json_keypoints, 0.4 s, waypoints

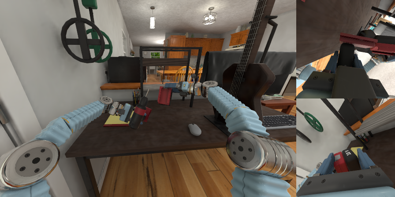R 677 -206 268, 66 74 -11, 58 -60 -55, 71. L 577 -22 112, 1 -90 -44, 27 -42 87, 45. Camera 67 -9 428, 93 -9 -35, -9 -100 0
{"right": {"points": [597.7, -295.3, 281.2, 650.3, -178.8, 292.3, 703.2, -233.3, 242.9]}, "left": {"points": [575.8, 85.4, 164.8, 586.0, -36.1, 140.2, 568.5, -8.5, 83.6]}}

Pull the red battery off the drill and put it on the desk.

{"right": {"points": [560.3, -286.9, 226.3, 623.5, -178.4, 243.3, 675.5, -234.9, 217.7]}, "left": {"points": [610.7, 112.3, 176.8, 637.8, 10.2, 113.5, 633.3, 48.6, 73.8]}}
